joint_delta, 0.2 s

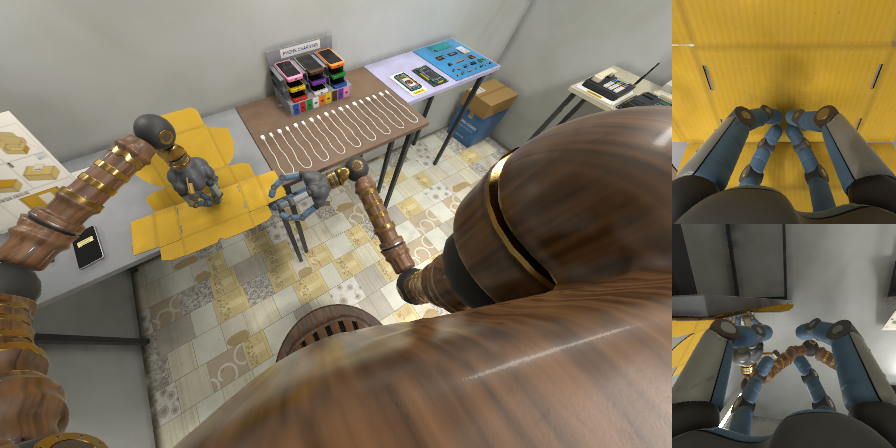R joints 82 10 -79 112 88 -90 -109, 551 -47 876, 8 98 -20, -67 20 71, 53, tips 0 -36 179, 37 0 179, 0 37 179, -38 0 179. L joints 39 70 -86 95 70 -96 10, 708 163 841, 0 0 -100, -71 70 0, 15, tips 0 17 179, 17 0 179, 0 -18 179, -17 0 179. Torso joints 270. Base. Head -26 61. Camera 94 -29 1497, 43 -22 -87, -44 -90 0

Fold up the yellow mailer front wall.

R557445471473458453438492t500504500i495500500m500495500r505500500 L499497497495496504497501t500500500i500500500m500500500r500500500 B500500500
